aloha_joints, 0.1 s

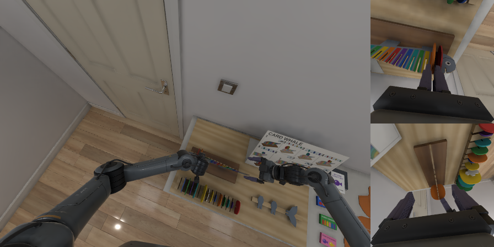R joints -6 55 -18 90 -58 2 8, 348 -323 223, 15 60 -79, -97 24 0, 94. L joints 29 10 -78 81 -31 -66 95, 376 -59 173, 34 -7 -94, 24 97 1, 11. Torso joints 771. Base. Camera 218 8 1040, 39 5 -92, 13 -99 0
[0.507, 0.182, -1.366, 1.420, -0.541, -1.151, 1.652, 0.12, -0.111, 0.955, -0.311, 1.577, -1.019, 0.043, 0.136, 1.00, 0.771, 0.000, 0.000, 0.000]

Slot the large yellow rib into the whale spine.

[0.474, 0.192, -1.341, 1.505, -0.584, -1.227, 1.681, 0.12, -0.111, 0.955, -0.312, 1.577, -1.019, 0.043, 0.136, 1.00, 0.771, 0.000, 0.000, 0.000]
